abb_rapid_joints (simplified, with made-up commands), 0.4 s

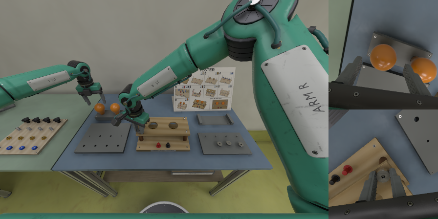R joints 125 -9 -126 95 -50 53 104, 475 128 105, 0 1 -100, 43 90 0, 24. L joints 102 53 -105 79 -82 86 -145, 668 419 129, 0 0 -100, 17 -99 0, 79. Torso joints 554. Base. Head 0 42. Camera 139 3 552, 74 0 -67, 0 -100 0
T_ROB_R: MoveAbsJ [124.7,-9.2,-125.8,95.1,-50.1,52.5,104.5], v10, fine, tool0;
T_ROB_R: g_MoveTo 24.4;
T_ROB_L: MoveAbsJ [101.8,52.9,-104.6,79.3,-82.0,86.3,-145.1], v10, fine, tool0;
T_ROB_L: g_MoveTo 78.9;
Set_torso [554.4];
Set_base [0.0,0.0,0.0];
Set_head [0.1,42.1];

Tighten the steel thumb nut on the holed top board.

T_ROB_R: MoveAbsJ [125.3,-9.9,-126.5,95.1,-49.1,52.3,140.2], v10, fine, tool0;
T_ROB_R: g_MoveTo 39.9;
T_ROB_L: MoveAbsJ [101.8,52.9,-104.6,79.4,-82.0,86.3,-145.1], v10, fine, tool0;
Set_head [-0.1,42.1];
